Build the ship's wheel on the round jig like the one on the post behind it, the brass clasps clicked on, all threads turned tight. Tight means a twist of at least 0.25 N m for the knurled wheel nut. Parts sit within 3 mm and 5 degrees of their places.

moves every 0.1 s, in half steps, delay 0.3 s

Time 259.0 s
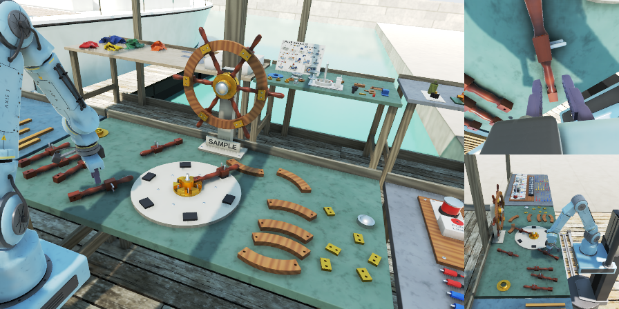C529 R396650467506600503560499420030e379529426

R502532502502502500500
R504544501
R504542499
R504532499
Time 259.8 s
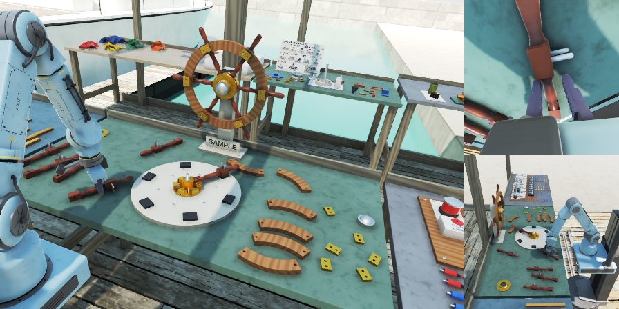C529 R397660468506600504560500420030e381534434

hold
R500500500
hold
hold
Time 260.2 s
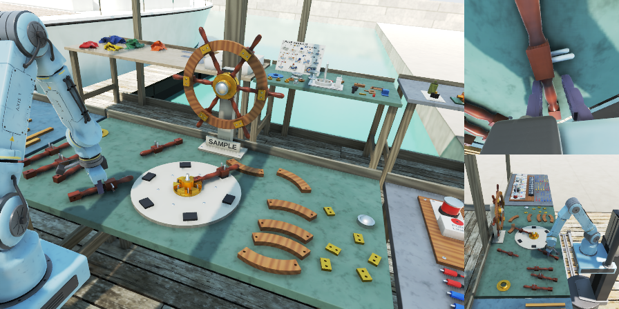C529 R397660468506600504560500420026e382535435

hold
hold
hold
R500486500498498500500
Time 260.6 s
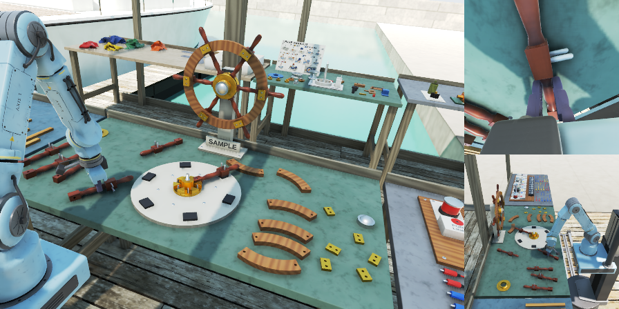C529 R397660467506600504560500420015e382535435

R498472502494498497500
R493476505480494486500e446504501
R487488508467490476500e420524522
R487494512460488471500
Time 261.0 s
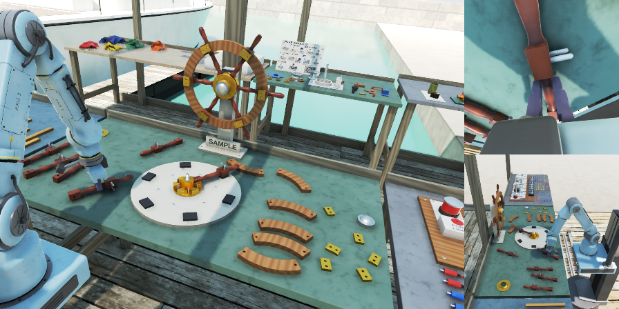C529 R397658467506600503560499420015e381534434

R489492511458488469500
R489496511451484460500
R486502516441480449500
R484508516443480447500
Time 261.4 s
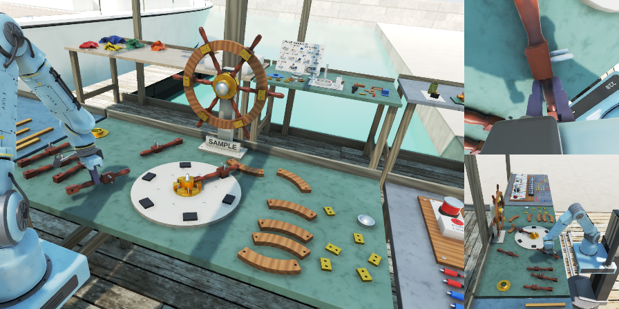C529 R395655469524595480563469429015e367538437

R491516511463488462500
R499522504482494482500
R500518500
R498510500498498498500
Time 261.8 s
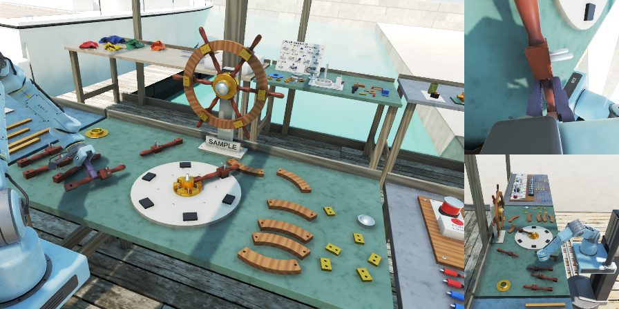C529 R392656472558567454551425457015e345556447

R500502500
R500500500500500500500
hold
hold
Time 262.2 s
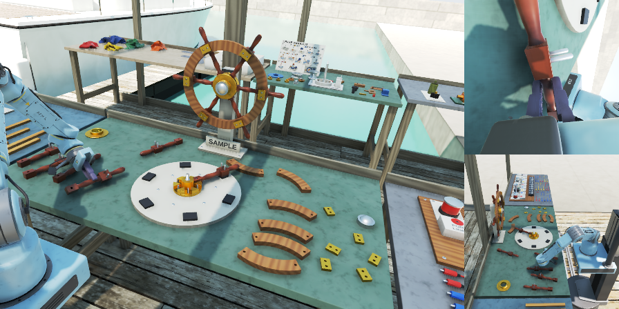C529 R392659473562561451548421462015e341564450

R500506500
R500512502
R498510502
R498506500500500500510
R500502500500500500508
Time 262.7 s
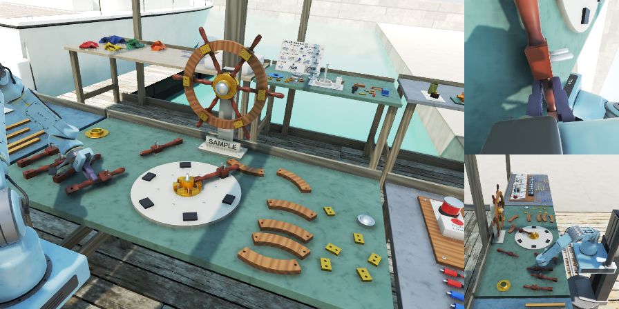C529 R392659473562561451548421462015e341564451

R500502500
hold
hold
hold
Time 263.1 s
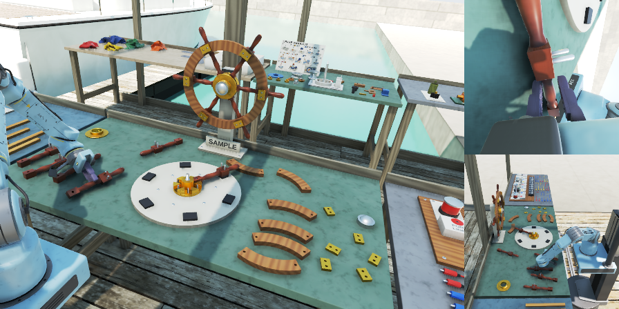C529 R392661473562561451548421462023e341565451

R498498502
R493496505
R485488512
R482480514
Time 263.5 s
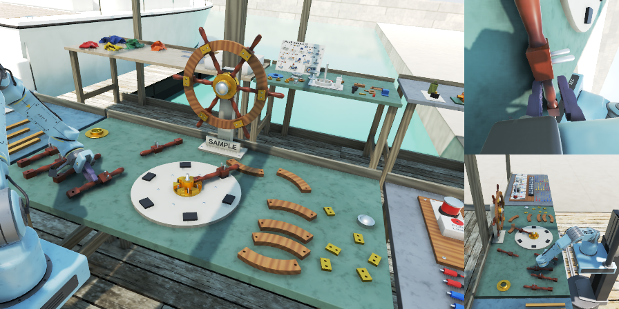C529 R392661473562561451548421462023e341566451

R487474510
R494468503502500504500
R493452495516500518500e517434458
R488436487531500536510e539394428
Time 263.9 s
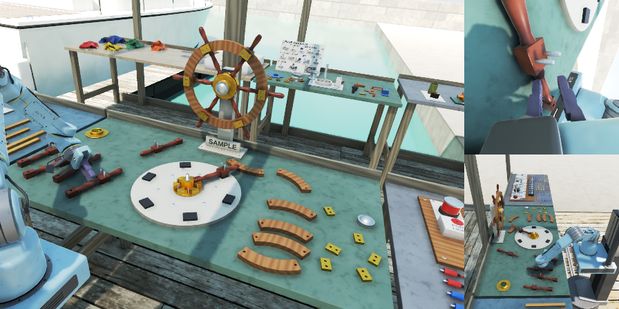C529 R389657475562561451548421462023e340565450

R477444475541500551500e549382409
R467466466548500560500e550390399
R460488459548500560500e563406407
R462500456546500557500
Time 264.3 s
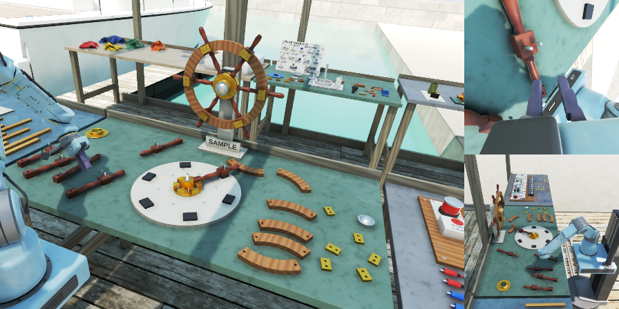C529 R387646474549579462562439451027e344551441

R471508465533500540500
R481512476521500526500
R489512489510500513500
R498508496
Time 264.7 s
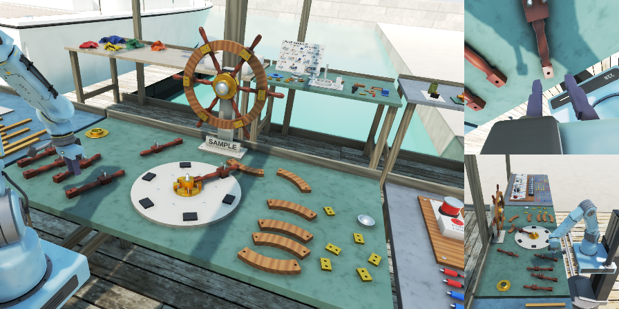C529 R379644464509599493578489439033e359530422

hold
R500502500
hold
hold
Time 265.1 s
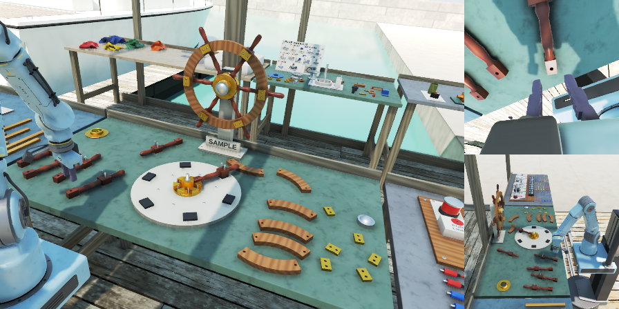C529 R377646462501600500579499438033e366527419

R502506498500502500500
R503514496
R503526494500504500500
R505536495
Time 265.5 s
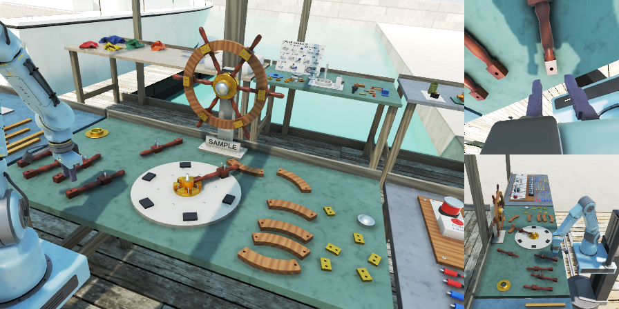C529 R377647462501600500579499438033e366527419

R505546495
R504546498
R500532498
R500516500
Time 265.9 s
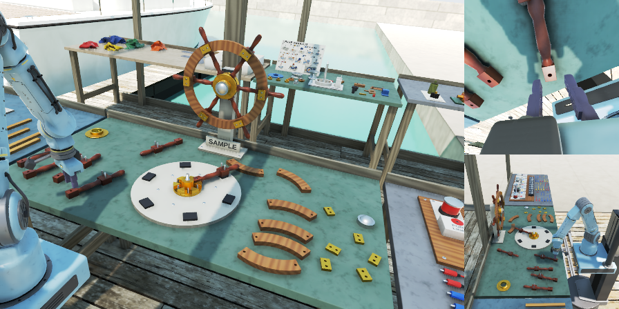C529 R378653461501600500577499437033e367529424

R500506500
hold
hold
R500500500500500500466
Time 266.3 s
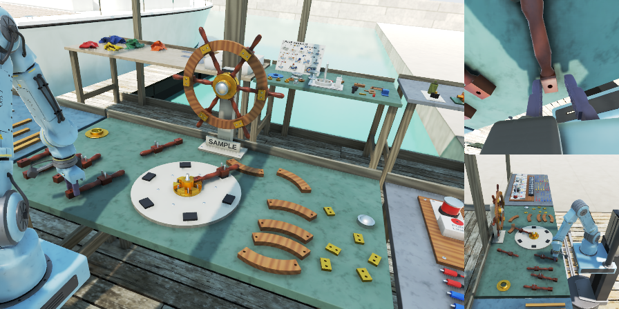C529 R378659461501600500577499437033e368533430

hold
hold
hold
hold
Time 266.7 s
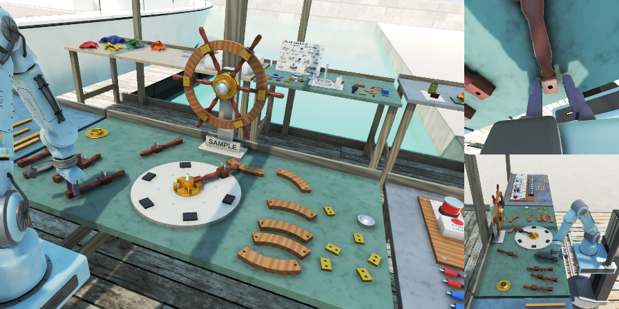C529 R378659461501600500577499437026e368533431

hold
hold
hold
R500484500
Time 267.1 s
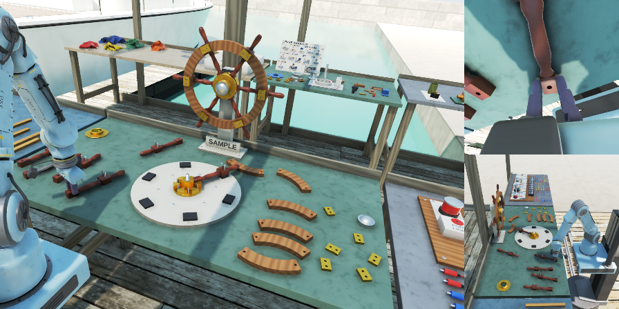C529 R378659461501600500577499437021e368533431

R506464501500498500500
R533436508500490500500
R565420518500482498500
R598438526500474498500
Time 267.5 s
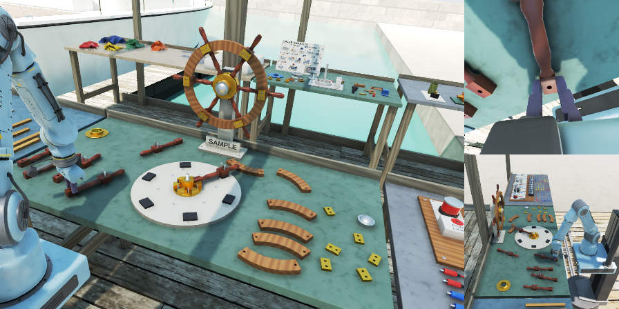C529 R378657461500600500577499437021e368532430

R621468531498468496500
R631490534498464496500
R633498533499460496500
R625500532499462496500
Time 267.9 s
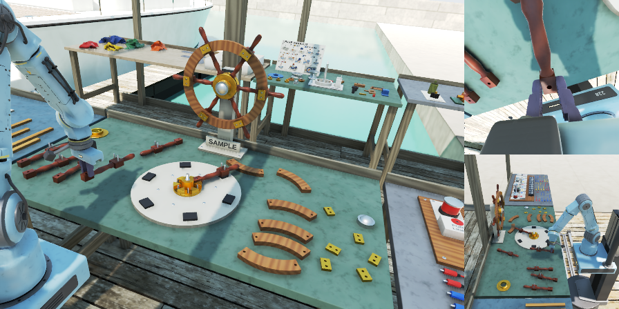C529 R394643465502600499586498450021e375526421

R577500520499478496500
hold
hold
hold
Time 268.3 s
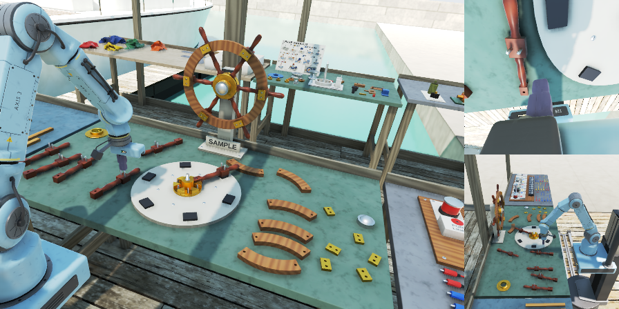C529 R422643473504600499597495475000e390530427

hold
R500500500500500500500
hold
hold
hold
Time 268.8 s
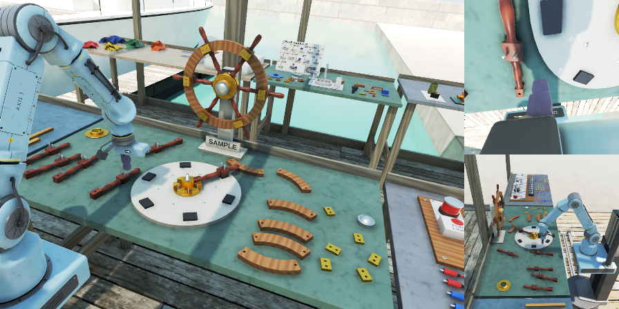C529 R422643473505600499597495476000e391530428

hold
R483494494500504500534
R464488484500510502500
R434488474501518504500
R411496467502528504500
R407508463502530504500
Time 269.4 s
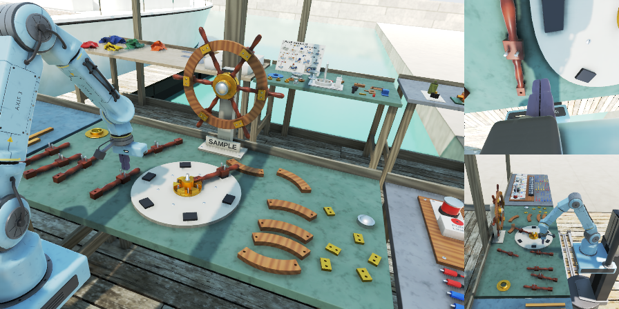C529 R420642472505600499596495474004e390530427

R417516466501526504500
R447522479501516504500
R472524489500508502500
R490518497
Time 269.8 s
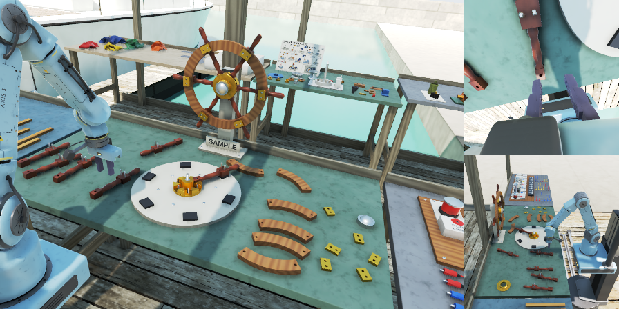C529 R402642464502600500589498455034e382526420

R496510501
hold
hold
R500500500
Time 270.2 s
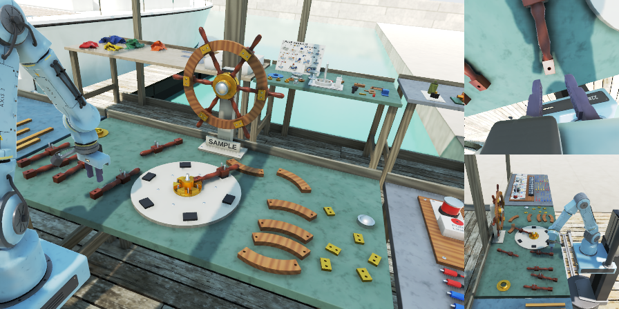C529 R396646462501600500587499450034e379526421

hold
R500502500
R502512498
R502524498500502502500
R502536500
R502542500502500500500
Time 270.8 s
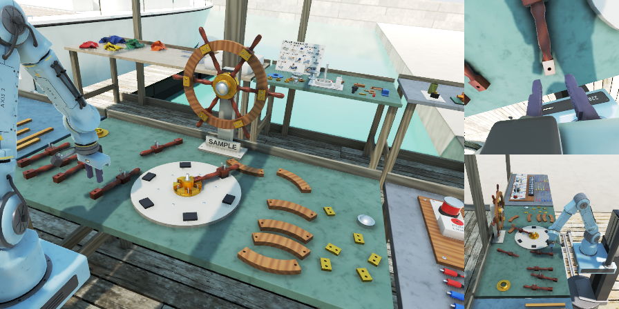C529 R396647462501600500587499450034e379527422

R502542500
R502536498
R502524498
R500512500
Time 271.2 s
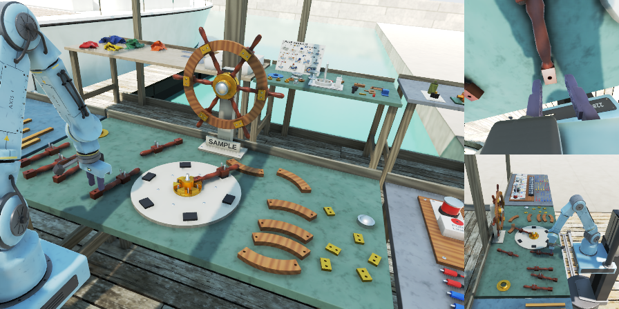C529 R396655462500600501586500450034e381530428

hold
hold
R500500500500500500466
hold
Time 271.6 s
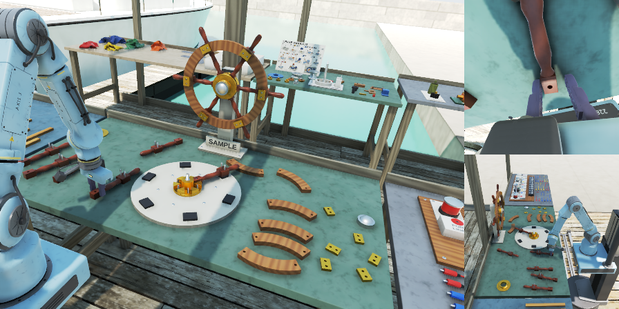C529 R397659462500600501587500450034e384533432

hold
hold
hold
hold
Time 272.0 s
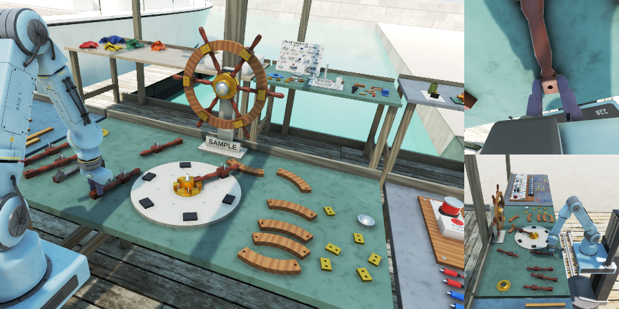C529 R397659462500600501587500450021e384533433

hold
hold
R500486500
R506466501500498500500
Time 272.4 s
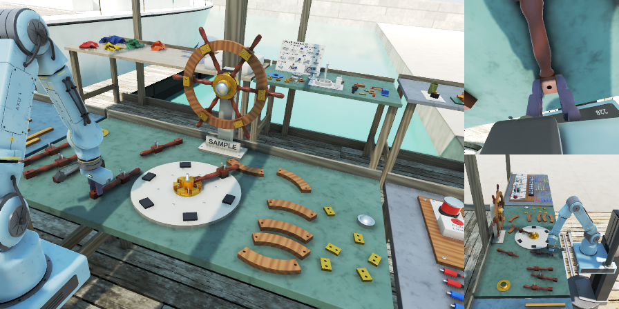C529 R397659462500600501586500450021e384533433

R530438510500490498500
R559420521498482498500
R590434529498474496500
R615466536498468496500
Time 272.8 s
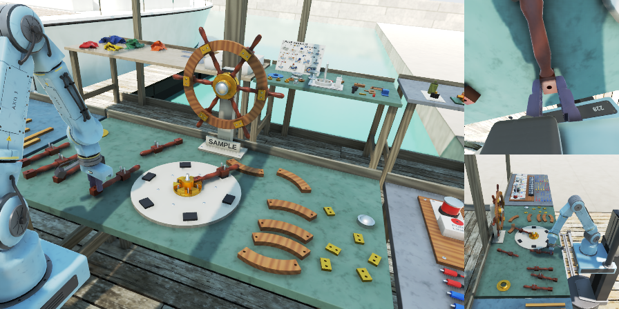C529 R398654462500600501587500451021e383531430

R626488540499464494500
R628498540499462494500
R628500540499460494500
R628502542499460494500e567536532
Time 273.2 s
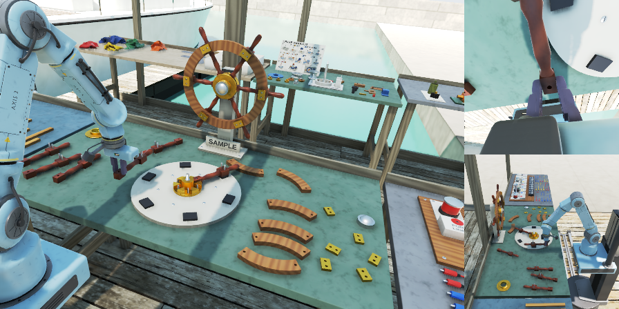C529 R419643469502600499595497470021e389528424

R628502540501464494500
R624504539503466494500
R603510533501474496500
R576514525502482498500
